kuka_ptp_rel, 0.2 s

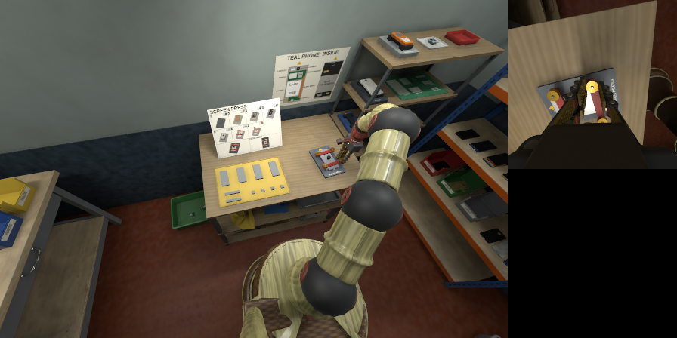R joints 34 48 22 65 0 45 56, 625 -403 65, 0 0 -100, -100 0 0, 24. Torso joints 288. Base. Camera 48 178 967, 53 -6 -84, -11 -99 0

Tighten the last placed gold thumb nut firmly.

PTP_REL {A1 -0.16, A2 -0.22, A3 0.21, A4 0.11, A5 -0.54, A6 -0.32, A7 24.22}
GRIP(17.1)
